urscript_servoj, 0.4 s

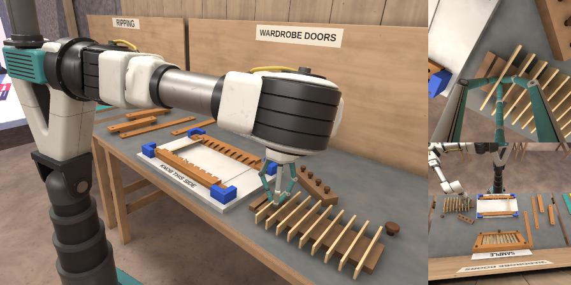R joints 84 99 -98 111 -95 74 -66, 335 -484 34, 0 0 -100, -19 -98 0, 6, tips 0 -11 200, 7 5 200, -7 4 200. Torso joints 321. Base. Camera -351 -692 549, 77 47 -42, 53 -85 0
servoj([1.4697, 1.7265, -1.7020, 1.9391, -1.6601, 1.2921, -1.1552])
rq_move(246)
set_thumb([0.000, -0.011, 0.200])
set_index([0.007, 0.005, 0.200])
set_middle([-0.007, 0.004, 0.200])
set_torso([0.321])
set_base([0.000, 0.000, 0.0000])

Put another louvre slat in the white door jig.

servoj([1.4806, 1.7347, -1.6800, 1.9497, -1.6508, 1.3237, -1.1552])
rq_move(255)
set_thumb([0.000, -0.006, 0.199])
set_index([0.006, 0.002, 0.200])
set_middle([-0.005, 0.001, 0.199])
